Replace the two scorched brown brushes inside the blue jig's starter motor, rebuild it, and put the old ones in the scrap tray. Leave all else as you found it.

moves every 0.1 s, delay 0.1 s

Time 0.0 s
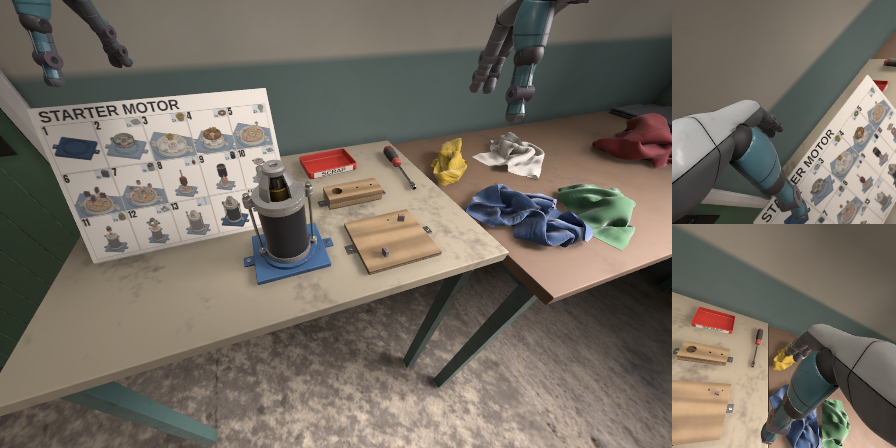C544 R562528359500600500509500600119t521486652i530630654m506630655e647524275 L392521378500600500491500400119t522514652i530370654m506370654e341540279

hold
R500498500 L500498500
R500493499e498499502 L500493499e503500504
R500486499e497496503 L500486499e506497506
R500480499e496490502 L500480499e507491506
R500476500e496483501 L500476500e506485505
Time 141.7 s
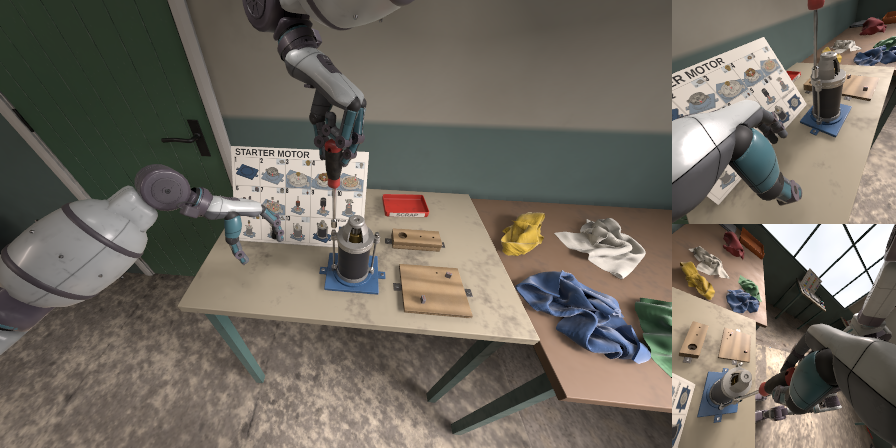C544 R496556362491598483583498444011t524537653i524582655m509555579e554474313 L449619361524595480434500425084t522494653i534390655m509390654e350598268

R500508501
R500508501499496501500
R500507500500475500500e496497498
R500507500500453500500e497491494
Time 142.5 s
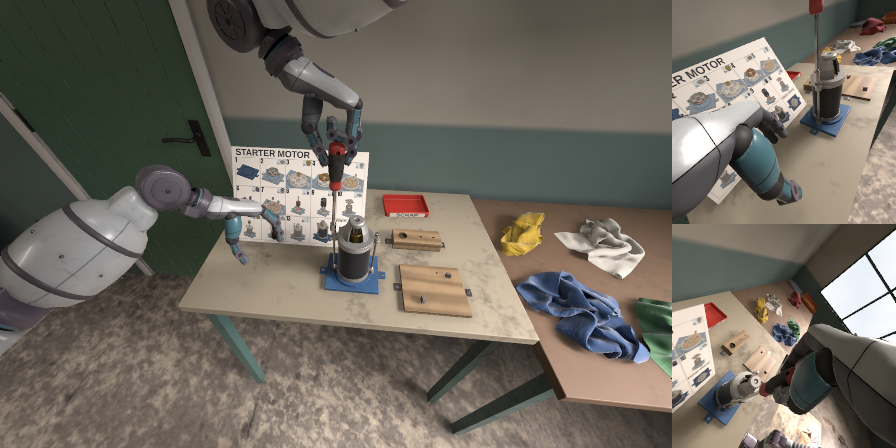C544 R497558363506597479599497516011t522537652i524582654m509555579e556471311 L449619361524595480434501425084t522494653i533390655m509390654e351599268

R501506499500437500500e556505494
R501507499500437501500e566512494
R501507499500437501500e570514489
R501507499500437501500e572516485
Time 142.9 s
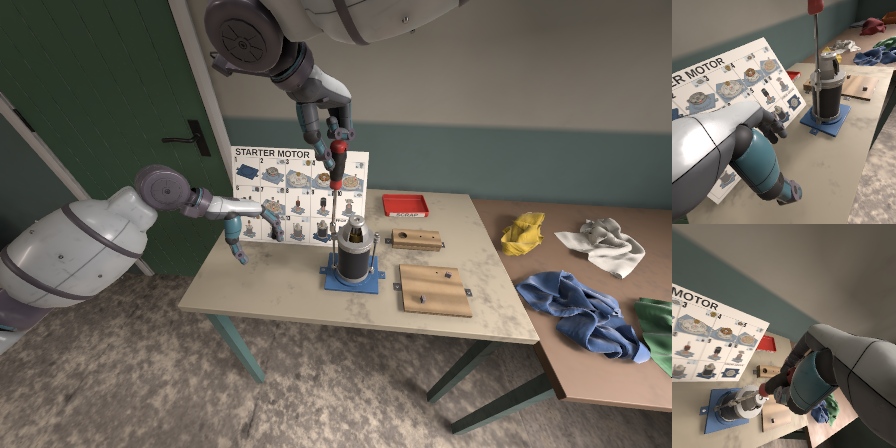C544 R497558364521598494541497591011t521537652i525582655m509555579e582471305 L449619361524595480434501424084t522494653i534390655m509390654e350598268

R501507498500439501500e573526485
R501507498500441501500e570531484
R502507498500448501500e559533486
R502507499499455501500e547532489
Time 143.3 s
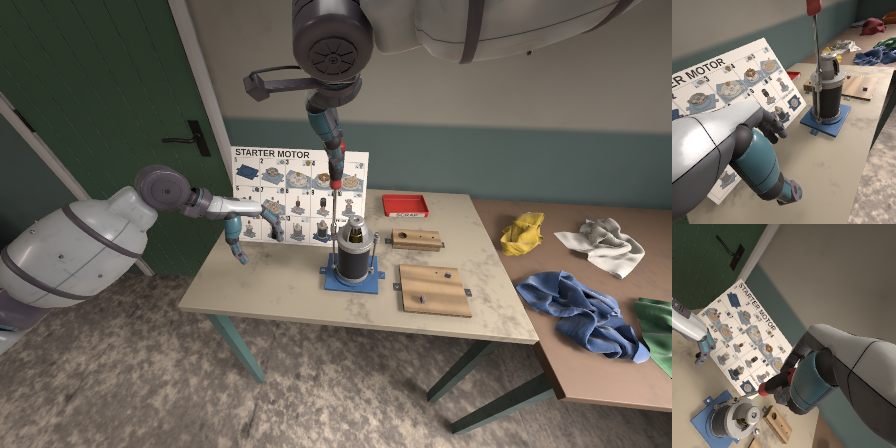C544 R497558364519598509469497595011t521537652i525582655m509555579e603478301 L449619361524595480434501424084t522494653i534390655m509390654e350599268

R501508499499459501500e536531493
R501508500499461501500e530532496
R502508499499464500500e523532500
R502508500498465500500e518534504
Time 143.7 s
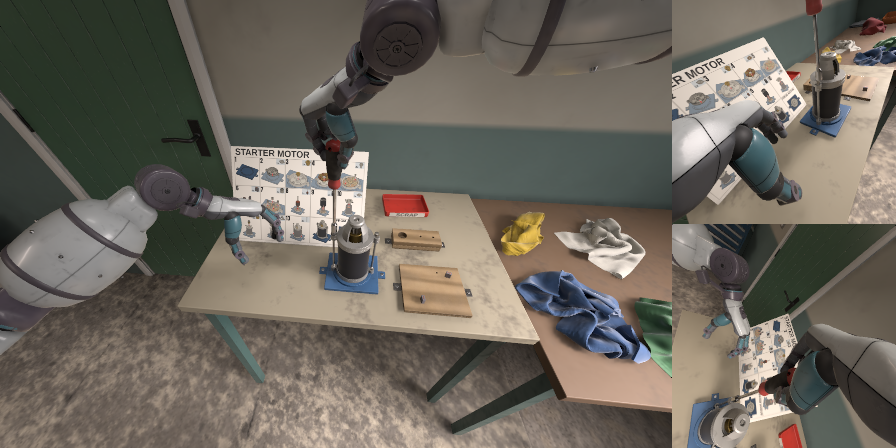C544 R497557363510598519421496561011t522537652i524582654m509555579e618489297 L449619361524595480434501425084t522494653i534390655m509390654e350598268

R502508500498466500500
R502509500498465500500
R502509500498464499500
R501509500498464499500e494540519
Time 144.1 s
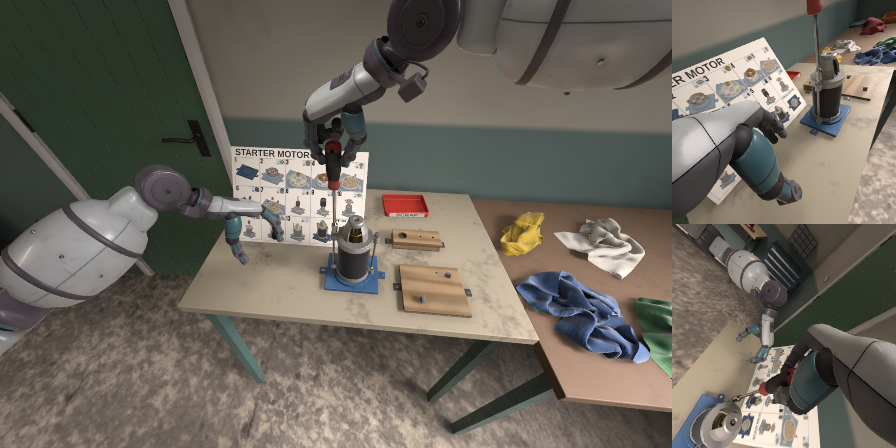C544 R497557363500598521402496518011t522537652i524582654m509555579e624503299 L449619361524595480434500425084t522494653i534390655m509390654e350599268

R500509500499461499500e486536522
R501509500499456499500e477533526
R501509500498454498500e470529528
R500509501498467499500e475518521
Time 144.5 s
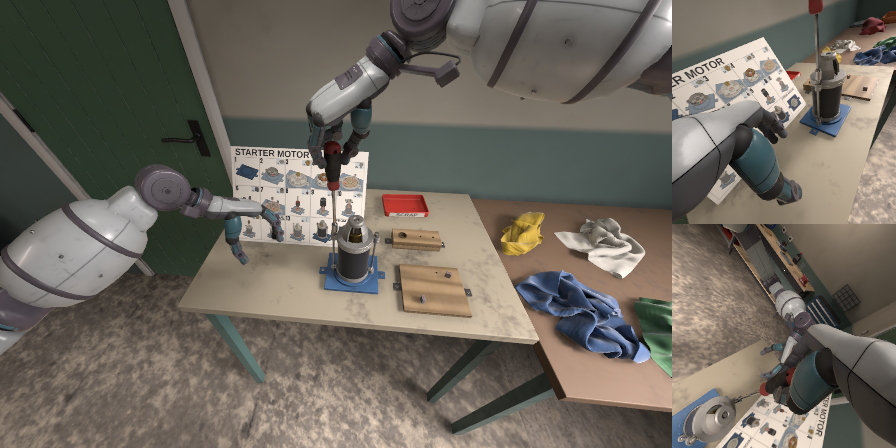C544 R497557362489598519407496464011t522537652i524582654m509555579e620517307 L449619361523595480434500425084t522494653i533390655m509390654e350599268

R499508502499485499500e486508511
R500502501
R501495500500502498500
R500493501500518499500e511487490
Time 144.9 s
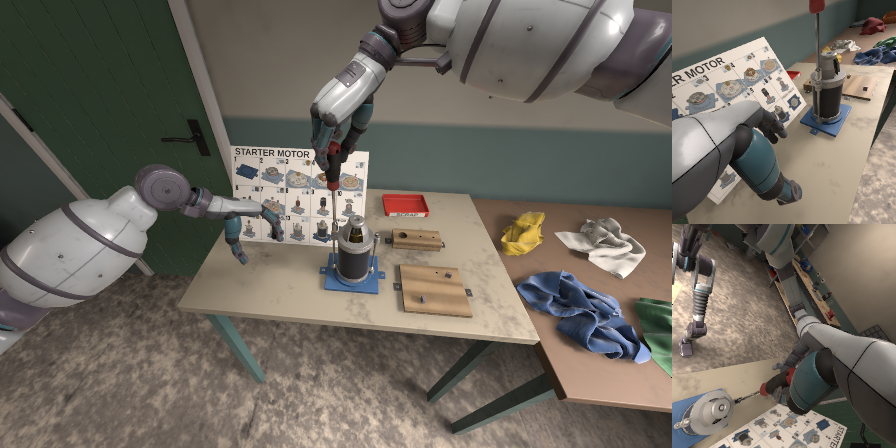C544 R497556361484598514421496439011t521537652i524582654m509555579e614521312 L449619361524595480434500425084t522494653i534390655m509390654e350598268

R499493502500536499500e522474479
R499495501501545500500e526468474
R500497499501543501500e520464474
R499498500501540501500
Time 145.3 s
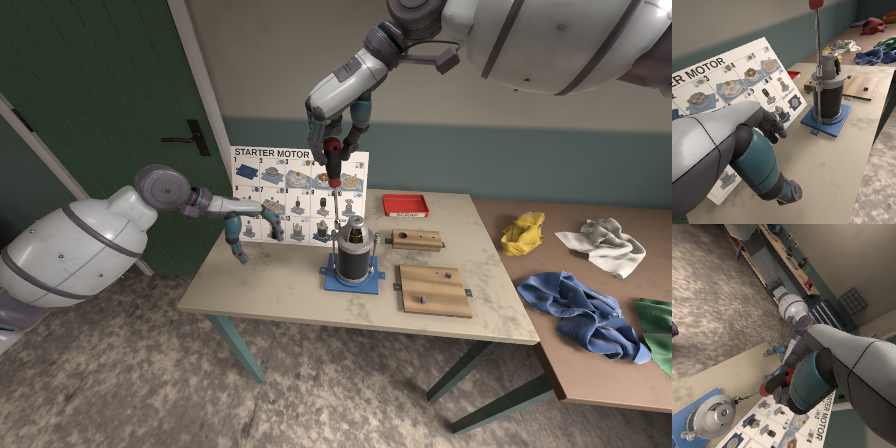C544 R497555362493598518403497475011t522537652i525582654m509555579e620513305 L449619361524595480434500425084t522494653i533390655m509390654e350598267

R499499502501538501500
R499499502501537501500
R499499501501535501500e492455484
R499498501502535500500
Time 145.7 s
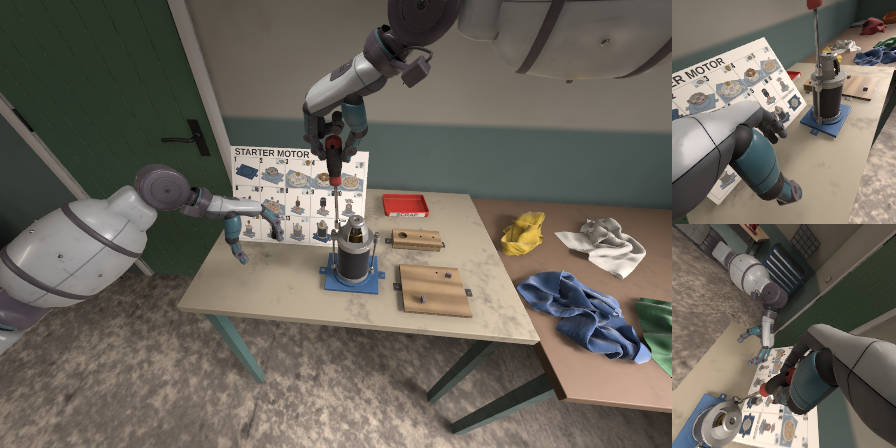C544 R497555363504598519406497535011t522537652i525582654m509555579e621493296 L449619361524595480434500425084t522494653i534390655m509390654e350598267

R499499500501536500500e484470496
R499500501501537500500e483491508
R500500502501538500500
R500499503501541499500
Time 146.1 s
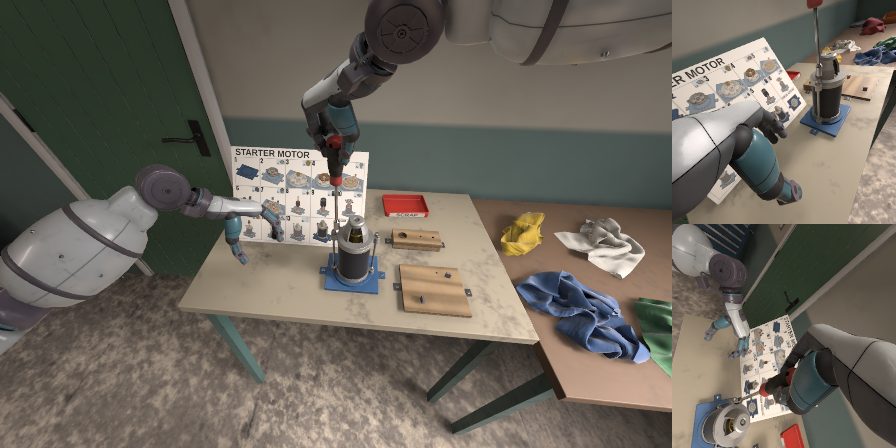C544 R497555363511598515430497571011t522537652i525582654m509555579e617486296 L449619361524595480434500425084t522494653i534390655m509390654e350599268

R499499501501547499500e453470512
R498499500501553499500e441468514
R498499501501558499500e432470515
R499499502501561498500
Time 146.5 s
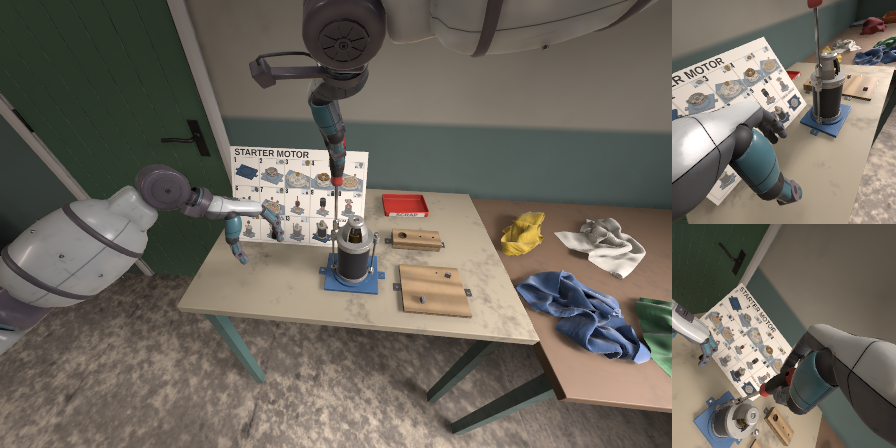C544 R498555363517598505486498599011t522537652i525582654m509555579e600477301 L449619361523595480434500425084t522494653i533390655m509390654e350598268

R500499502501562498500e428486517
R500500501500563498500e434493516
R500500500500563498500
R500500499500563498500e451509516
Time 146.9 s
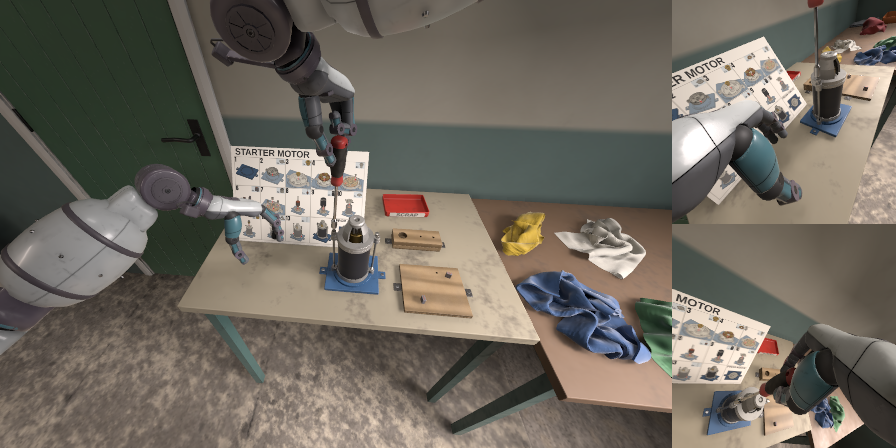C544 R498555363515598489566498575011t522537652i525582654m509555579e575471307 L449619361523595480434500425084t522494653i533390655m509390654e350598267

R500501499499563498500
R499500500499560499500e471514512
R499501500499549499500
R500499500499537499500
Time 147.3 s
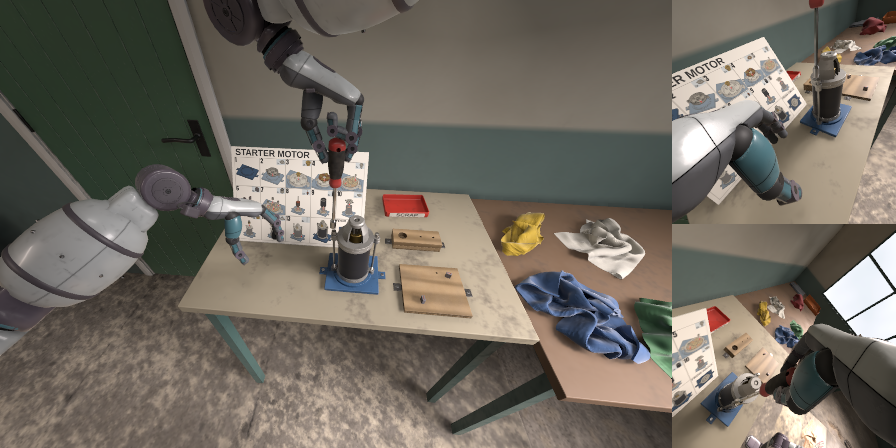C544 R497556363501598481600498497011t522537652i525582654m509555579e559476313 L449619361523595480434500425084t522494653i533390655m509390654e350598267

R500499499499530499500
R500500498499528500500e491496499
R500500499500521500500e487485492
hold
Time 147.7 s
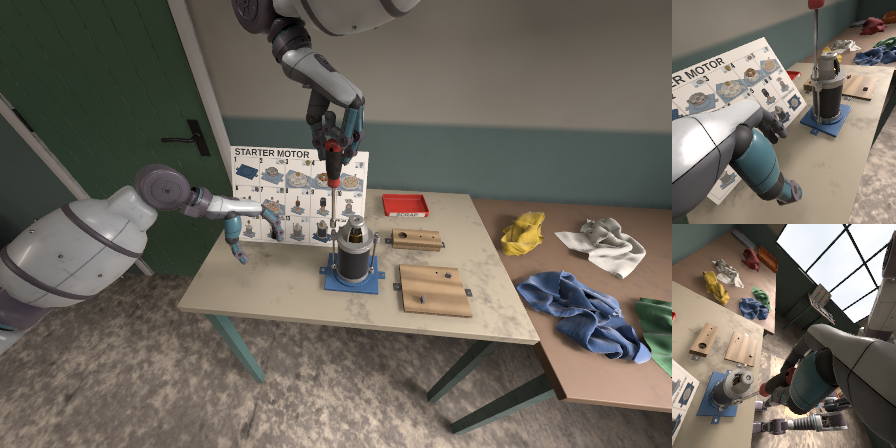C544 R496556362493598481587497452011t522537652i525582654m509555579e556477315 L449619361523595480434500425084t522494653i534390655m509390654e350598267

R499499500500502500500
hold
hold
hold
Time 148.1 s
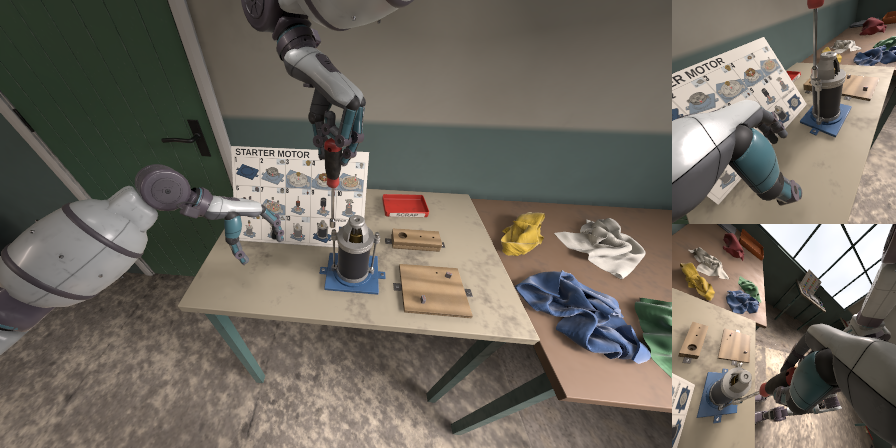C544 R496556363492598482583497444011t522537652i525582654m509555579e554474313 L449619361524595480434500425084t522494653i534390655m509390654e350598268

hold
hold
hold
R500501500
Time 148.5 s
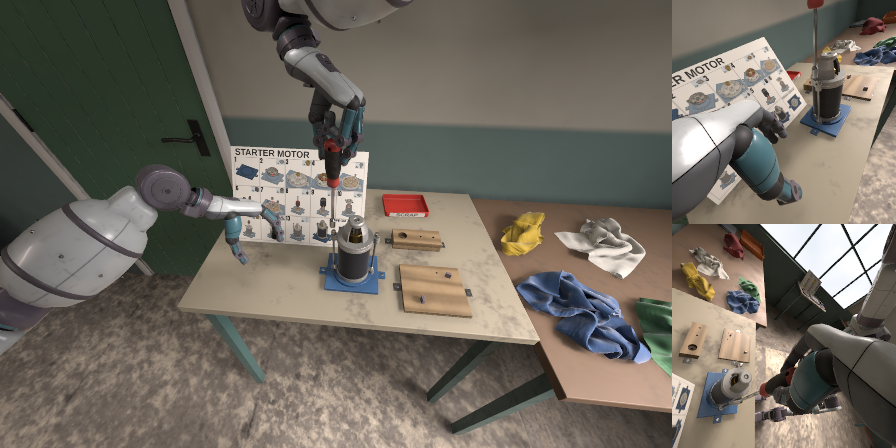C544 R496556363492598482583497444011t522537652i525582654m509555579e554475313 L449619361524595480434500425084t522494653i533390655m509390654e350598268

R500503500499500500500
R500506500
R500508501499500500500
R500508501499496500500
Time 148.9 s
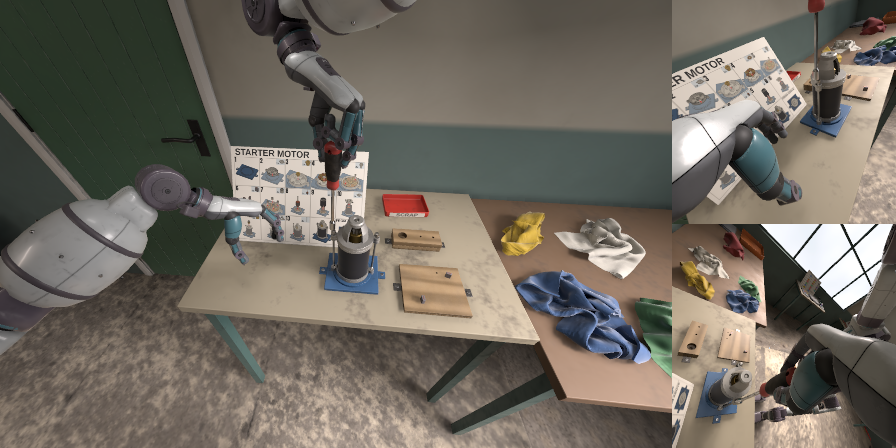C544 R496557362492598481583496444011t522537652i525582654m509555579e554475314 L449619361524595480434500425084t522494653i533390655m509390654e350598267

R500507500500476500500e495496498
R500506500500453499500e497489493
R499506500500440499500e504484489
R499506500500437499500e516484488
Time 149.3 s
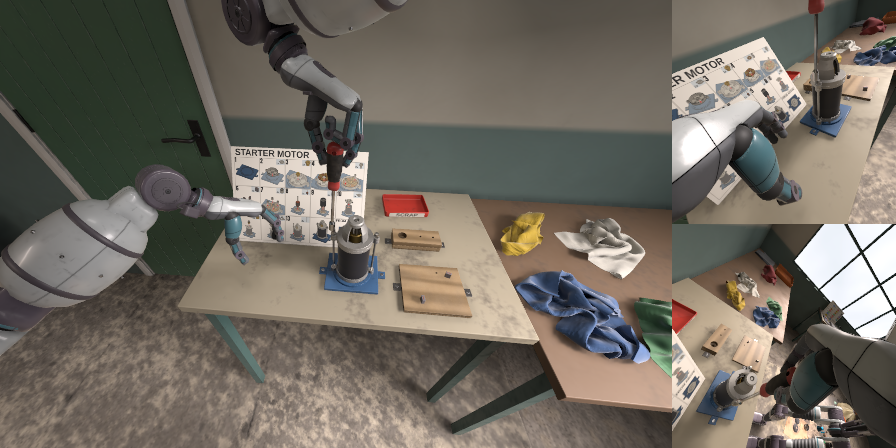C544 R497558363502598479600496494011t520537652i525582654m509555579e554472312 L449619361524595480434500425084t522494653i533390655m509390654e350599268

R501506500501437500500e528483486
R501506499501437500500e541490488
R502506499500437500500e557506494
R501506499500437500500e566513494
